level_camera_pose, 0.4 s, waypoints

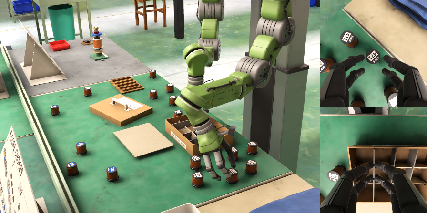R 108 724 1415, 0 100 0, 45 0 -89, 0, tips 18 -5 147, 18 8 146, -18 7 146, -18 -7 146. L 172 739 1074, 41 90 -16, -37 0 -93, 43, tips 18 30 147, 18 -29 146, -18 -29 146, -18 29 146. Base. Camera 779, -2 43 90, 100 5 0
R527681604500600500545500411000t500500500i500500500m500500500r500500500 L543685518541590484463500407043t500500500i500500500m500500500r500500500 B500500500

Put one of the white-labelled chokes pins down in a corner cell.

R527686604500600500545500411000t500515493i500479489m500482491r500515493 L543686519540590484463500407043
